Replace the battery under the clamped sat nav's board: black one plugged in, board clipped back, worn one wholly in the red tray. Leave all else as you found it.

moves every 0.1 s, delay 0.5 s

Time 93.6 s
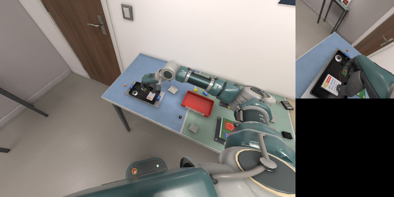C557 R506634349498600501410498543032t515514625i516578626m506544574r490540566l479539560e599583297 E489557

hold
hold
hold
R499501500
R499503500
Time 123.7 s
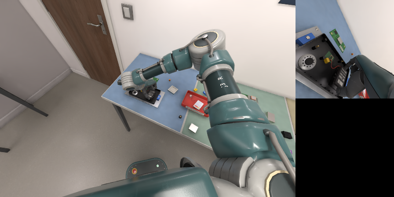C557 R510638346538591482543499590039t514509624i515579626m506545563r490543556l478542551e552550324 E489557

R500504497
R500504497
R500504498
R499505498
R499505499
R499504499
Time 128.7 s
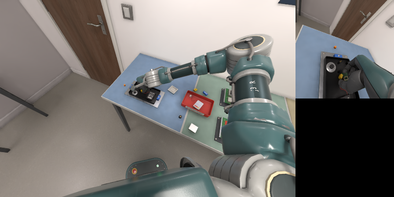C557 R495640355499600502449498586011t515528624i515565626m506544574r490540566l478539560e579550317 E489557

hold
Rt500505500i501494500
Rt500504500i501494500
Rt500502500i500496500
Rt500504499i500495498m500500499r500500499l501500499
Rt501508497i501491496m500500497r500500497l501500497
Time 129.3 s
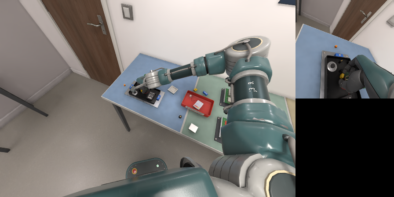C557 R495641354499600502449498586007t515531624i516562626m506544574r490540566l478539560e579551317 E489557

Rt500509497
Rt501510497i502491497m500500497r500500497l501500497
Rm500500497r500500497l501500497
Rm500500497r500500497
Rm500500497r500500497l500500498
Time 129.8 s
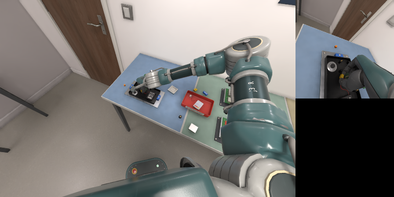C557 R495641354499600502449498586003t515533625i516558626m506544574r490540566l479539559e579551317 E489557

Rm500500497r500501497l500500498
R500498499500507500500
R500494499500519500500m500500497r500501498l500501498e493503503
R500492500500529501500e486504506
R502493502501534501500m500500497r500501498e482505507
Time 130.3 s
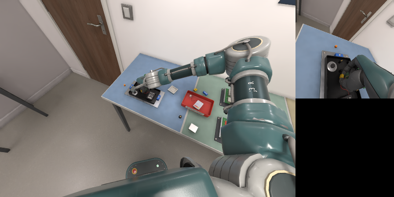C557 R495641354499600502449498586002t515534624i517557625m506544569r490540561l479539555e579551317 E489557

R504496503500535500500
R506499505500535500500m500501498r499501499l500501499
R507500506500534500500
R507501505500532500500e480510505
R504500504501524500500t502510497r500501499l500501500e483506504
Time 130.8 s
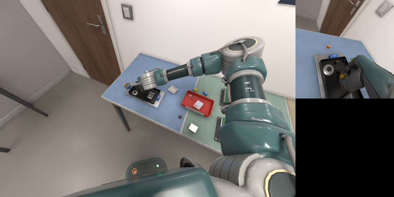C557 R495639355499600502477498597002t515534624i517557625m506544565r490541557l479540552e576552318 E489557

R501500501501512500500e491503502
hold
R500499499
hold
R500500500499501500500
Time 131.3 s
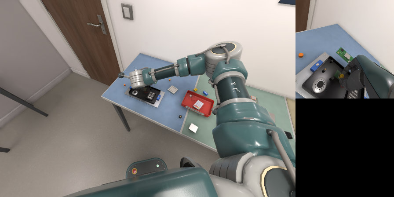C557 R499639358500600503537498593002t515534624i517557625m506545562r490542556l478541551e566557321 E489557

R500502501498504502500
R500504501499505502500
R500505500499504501500
R500505499
R499505499
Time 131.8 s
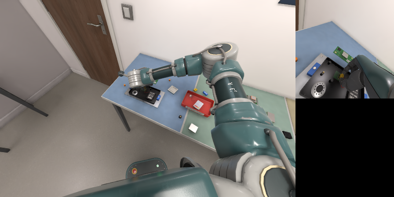C557 R499639358500600503543497590002t516534624i517557625m506545562r490543556l478542551e564558322 E489557

R500504499
R500499499
hold
hold
hold
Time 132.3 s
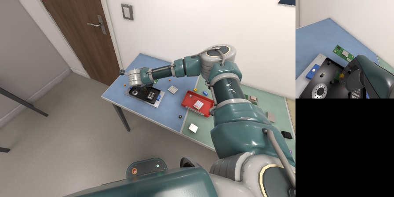C557 R499641359498600501548500588002t516534624i517557625m506545562r490543556l478542551e563559322 E489557

hold
hold
Rt502512497i501490497m500500501
R499502499t503523492i503478491m500499502r500500502l501499501
R500504499t505536482i506466481
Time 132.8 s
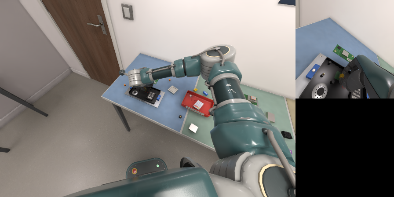C557 R499641359498600501548500588002t516534624i517557625m506545562r490543556l478542551e563560322 E489557

R500505499t506540478i508462477r500500501
R500507499m500501499r500500499
R500508499500500500500r500501499l500501499
R500510499
R500512499
R501514499t506539479i509462476r500500499
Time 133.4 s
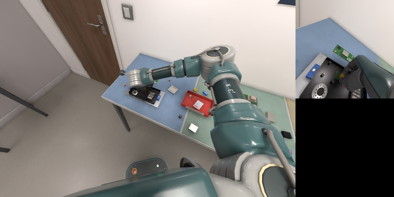C557 R499642359498600501548500588000t516535624i517556625m506544564r490542557l478541552e563560322 E489557

R501516499
R501518499
R501520499
R501523499
R501525499
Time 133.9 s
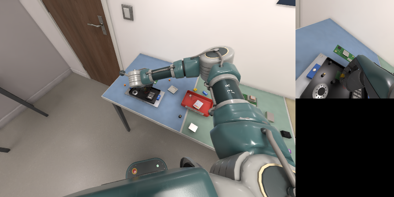C556 R499642361498600502548499588000t515535624i516556625m506545563r490543556l478542551e563561323 E489557

R499502502500500500500
hold
hold
hold
hold
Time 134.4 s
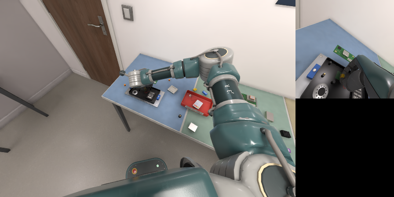C556 R499642362497600503548499588000t514535624i516556625m506545563r490543556l478542551e563562324 E489557

hold
R499500499
hold
R499500500
hold
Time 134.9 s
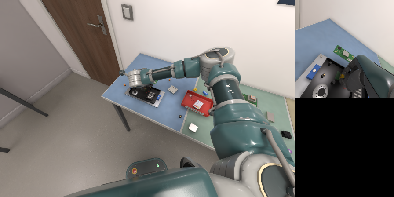C556 R499642360497600503548499588001t514534624i516555625m506545563r490543556l478542551e563561323 E489557

hold
R499499499
hold
hold
hold
R499499499
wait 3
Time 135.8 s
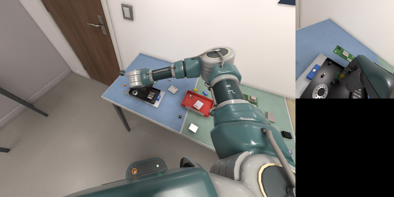C557 R499642359497600503548499588001t514534624i516555625m506545563r490543556l478542551e564561322 E489557

Rt504529487i506472485
Rt501509497i502491497
Rt500499500i500501500
Rt500499500i500501500
Rt500499500i499501500
Rt500498500i499502500
Rt500495499i499506499m500500502r500499502l500499501
Rt501496500i499506500m500498504r500498504l501498503
Rt501498500m500499507r500499503l501497504
Rt501500500m500500505r500499506l501499505
R500499499t500501500m500501504
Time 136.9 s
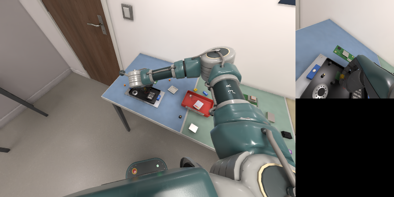C557 R499642359497600503548499588005t514532624i516558626m506545563r490543556l478542551e564561322 E489557

R499495500m500500502l500499503
R499489501m500500502r500500502l500500502
R499485500m500500502r500500502l500500502
R499485499
R499490499m499500502
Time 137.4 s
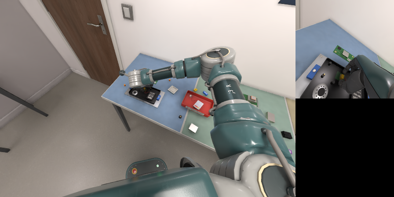C557 R499641359497600503548499588012t515528624i515565626m507544570r490541562l479539556e564561322 E489557

hold
hold
hold
hold
hold
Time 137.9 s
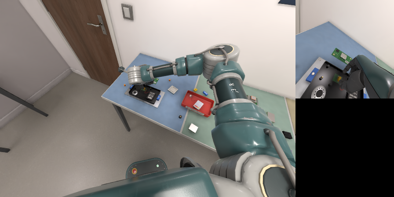C557 R499636360497600503548499588011t515528624i515565626m507544573r490541565l479539559e565559322 E489557

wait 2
Ri500501500
Rt500495501i499507501
Rt500482503i499521502
Rt500469501i499531500
Rt501467498i501531497
Rt500477496i501520496
Rt500489497
hold
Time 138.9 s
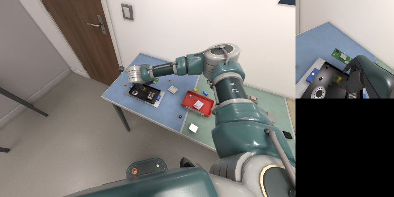C557 R499635360497600503548499588016t515525625i515569626m506544574r490541565l479539559e565558322 E489557

hold
R500498502500494499500t500507501i500497501
R502497506500487499500t500513502i500491502
R505497512500480499500t500514500i500489502e519492495
R507498516501475500500t500512494i500488499e521490494
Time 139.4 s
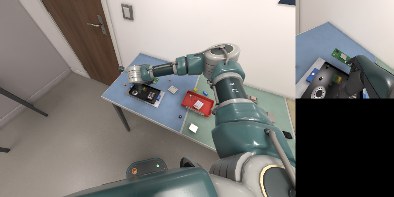C557 R499635360497600503548499588071t515489623i515606624m506544574r490541565l479539559e565558322 E489557

R507499519501473500500t500511489i500489494
R507500519501473499500t501511484i500489488
R507499521501473499500t500505491i501489484
R507500520500473499500t500505493i500496492
R507500519500473500500i500497495e512493495
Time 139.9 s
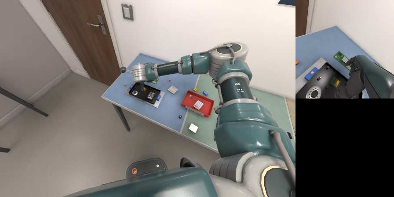C557 R500635364498600502528499596052t515502624i515595626m506544574r490541565l479539559e569557321 E489557

R507501518501472500500t500502499i500499500
R506501517501472500500t500507499i501493498m501499498r500500498l500500498
R505503515500473499500t500501499i500501500m500499500r500499501l501500500
R503503512501476499500t500504498i500498499m500500499r500500499l500500499
R502504509501478500500t500497500i500502499m500500501r500500501l500500501
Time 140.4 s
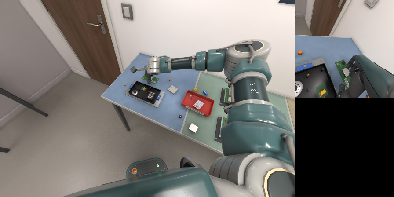C557 R504635375498600501478498598031t516516608i516579610m506544574r490541565l479539559e579553317 E489557

R503507507501478500500
R502510506501477500500e502538497
R502513504501477499500e500545495
R501513501501479500500
R499510499501483500500
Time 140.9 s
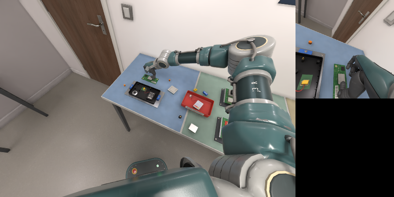C557 R507637384497600501436498577024t516521606i516575609m506544573r490540565l479539558e580550316 E489557

R499505498500491500500
R499501498500497500500
hold
hold
hold
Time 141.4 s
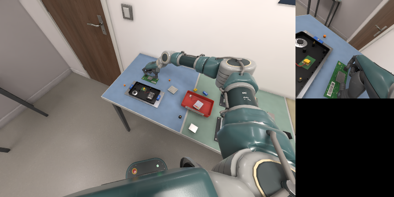C557 R508643387497600501412497548028t516517607i516576608m506543574r490540566l478539559e579566315 E489557

R499500499
R500505499
R501510498501501499500
R501512498
R500510498500501500500t501503500i501497500
R499505499t501506500i501495500
Ri501495500
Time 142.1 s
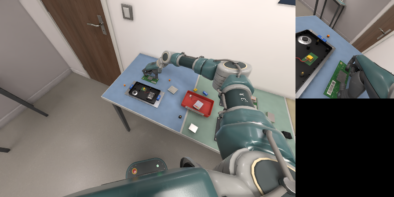C557 R508644387497600501410497543028t516517607i516576608m506543574r490540566l478539559e578569315 E489557

Ri500495500
Ri500495500
Ri500499500
Rt500498499i500498499
R500500498t500502499i501494498m500500498r500500499l501500499
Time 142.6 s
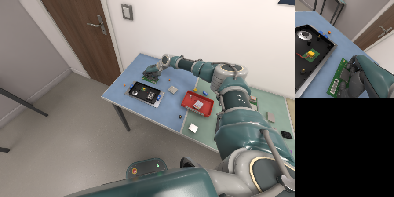C557 R509649387497600501410497544024t516520607i517574608m506543574r490540566l478539559e577572315 E489557

Rt500506498i501491497m500500497r500500497l501500497
Rt501508498i502491497m500500497
R499498499t501509498i502490497m500500497r500500497l501500497
R499492499m500500497r500500497
R499482498i501490496m500500497l500500498
R497468492t500509497m500500497r500500497l500500498e511479499
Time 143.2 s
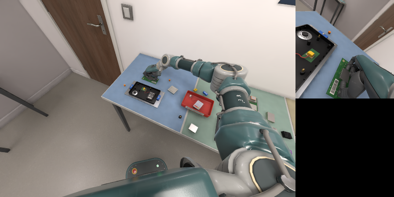C557 R509649387497600501410497544019t517522606i517568607m506543573r490540565l479539559e577572315 E489557

R492459483
R483468468m500500497r500501497l500501498
R476484453500499499500
R473497446e509483497
R475503450500499500500t501509496m500501498r499501499l500501499e504486499
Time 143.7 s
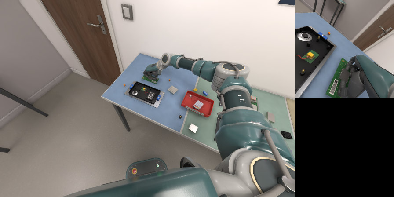C557 R509646387497600501410497544018t517523607i518568608m506543568r491540561l479539555e578570315 E489557

R482511466
R491515484
R497512495t500509496r500501499l500501499
hold
hold
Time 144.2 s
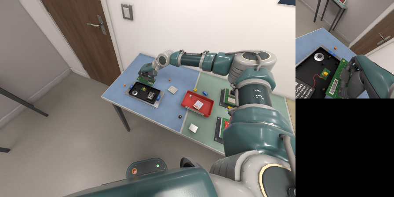C557 R500633369498600502410497543018t517523607i517568608m506544564r491541557l479540552e586557313 E489557

hold
hold
hold
R499501500500498499500
R499503500500497499500
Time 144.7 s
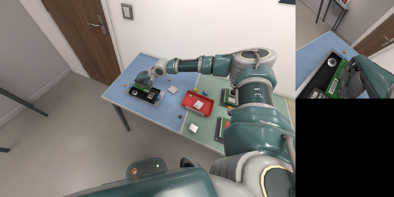C557 R496638360497600501410497543018t518523607i517568608m506545563r490542556l478542551e585557314 E489557

R499504500500498499500
R500504500
R500505499
R499505498
R499505498
R499504499
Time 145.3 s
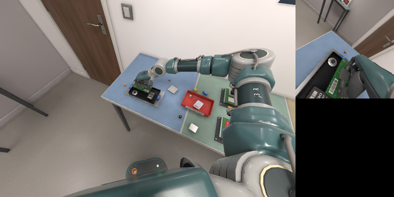C557 R496639360498600501409498540018t518523607i517568608m506545563r490542556l478542551e585557314 E489557

R499499498
R499499499
hold
hold
hold
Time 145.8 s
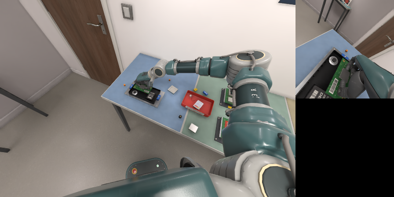C557 R496642360498600501409498540018t518524607i517568608m506545563r490542556l478542551e584559314 E489557

hold
Rt499508497i502491497r500501500
Rt500503499i501496499
Rt500499500i500501500r500499500
Rr500499500
Rt500498500i500502500
Rt499497500i499502500
hold
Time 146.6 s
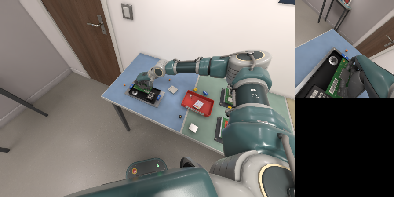C557 R496642360498600501409498540018t518523607i517568608m506545563r490543556l478542551e584559314 E489557

R500499498i500502500m500500501
Rt500500499i500502500m500499505r500499502l500499501
Rt500499499i500504499m500498507r500499506l501498505
R499498499m500499507r500499505l500499504
Rt499499500m500500506l501499506
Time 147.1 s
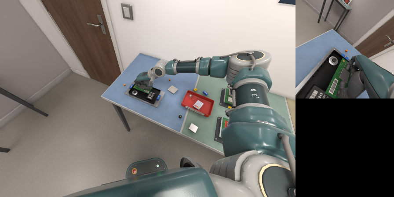C557 R496641361498600501409498540022t517520607i517571608m506545563r490542556l478542551e584559314 E489557

Rm500501504r500500502
Rr500500502l501499503
Rr500500502l500500502
Rr500500502l500500501
R499494498r500500502l500500501
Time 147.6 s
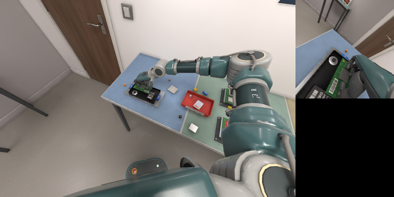C557 R496641361498600501409498540025t517519606i517575607m506543571r490541561l478540555e584559314 E489557

R501488499t501501500i500499500r500500502
R512484504t501507500i500493500
R526486510500501500500i500497500
R539491517t500503499i500498499r500500499l500500499
R547496521500501500500t500499500i501497500r500499500l500499500
R550499522500502501500t500501500i500496500l501500500e519507486
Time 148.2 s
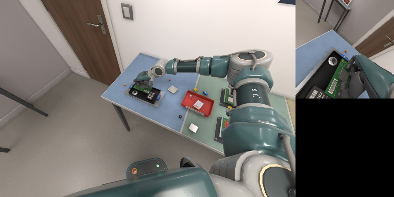C557 R496639360498600501408498540026t516519606i517575607m506544574r490541565l479539560e584558314 E489557

R550499522t500502501i500496501r500500501l500500501e516506487
R550499522500501500500t500504500i500496501e511507491
R549500522500501500500e509508491
R544508520500502500500t500500499i500498499l500500499e504512495
R537517516500502500500t501504499i501495498m500500498r500500498l500500498e498515500
